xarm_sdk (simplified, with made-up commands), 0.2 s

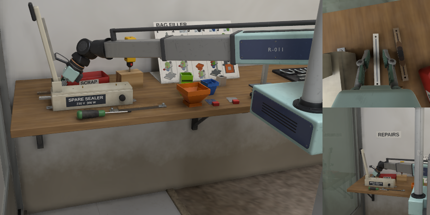R 725 764 784, 8 60 -79, 99 -13 0, 34. Base. Camera -733 817 1296, 88 -31 -37, -32 -95 3
arm.set_servo_cartesian([725.5, 763.6, 783.8, 179.9, -37.6, 82.8])
arm.set_gripper_position(304)
base.move(0.0, 0.0, 0.0)

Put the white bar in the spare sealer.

arm.set_servo_cartesian([725.4, 763.9, 780.7, 179.8, -37.6, 82.8])
base.move(-0.1, 0.0, 0.0)
